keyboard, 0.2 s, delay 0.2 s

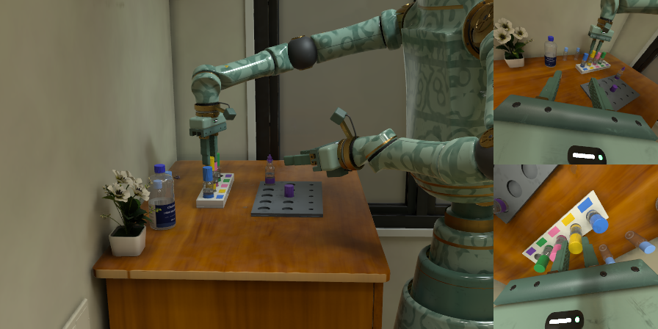R -109 407 1643, 1 100 0, -50 1 -86, 24. L 105 329 1327, -75 20 62, 64 0 77, 52. Base. Camera 520, -1 25 97, 100 2 0

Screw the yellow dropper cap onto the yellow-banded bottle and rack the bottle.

R> d1 f6 x10
